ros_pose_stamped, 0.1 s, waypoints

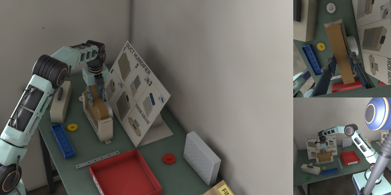R 510 383 154, 0 0 -100, 100 0 0, 35. Base. Camera 20 -939 1507, 35 63 -69, 89 -45 5
pose: {position: {x: 0.5096, y: 0.3828, z: 0.1538}, orientation: {x: -0.707, y: -0.707, z: -0.002, w: 0.000}}
gripper: {position: 0.0352}
base: {forward: 0.0000, left: 0.0000, turn_left: 0.000}

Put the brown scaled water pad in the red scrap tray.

pose: {position: {x: 0.5098, y: 0.3828, z: 0.2156}, orientation: {x: -0.709, y: -0.705, z: -0.004, w: 0.003}}
gripper: {position: 0.0271}
base: {forward: -0.0003, left: 0.0000, turn_left: 0.000}
